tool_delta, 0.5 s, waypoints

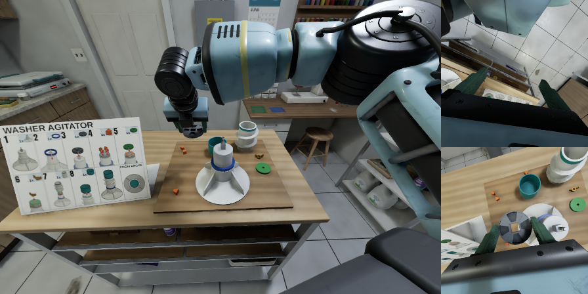R -91 243 421, -2 88 48, 100 1 2, 67. L -314 128 -43, 0 100 0, -96 0 -30, 110. Base. Head -17 37. Camera 491, 0 60 80, 100 0 0

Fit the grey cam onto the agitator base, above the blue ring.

R491594466500500500490 L500500500 B500500500
